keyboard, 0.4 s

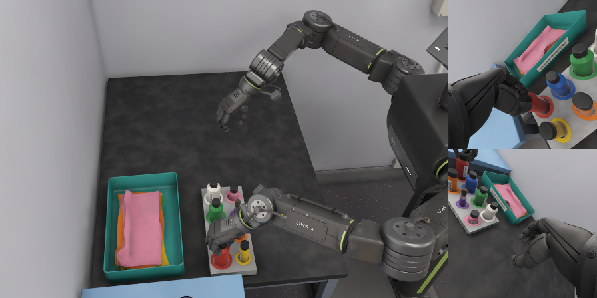R 52 927 963, -1 100 0, -89 -1 -45, 36, tips 12 15 104, 18 64 105, 3 64 105, -11 64 102, -24 66 92. L 21 991 604, 1 100 -1, 100 -1 1, 15, tips 13 -23 105, 18 -51 105, 2 -51 105, -11 -46 102, -23 -47 92. Base. Camera 1107, 2 73 68, 100 -3 0

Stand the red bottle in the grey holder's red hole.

L> f9 x14
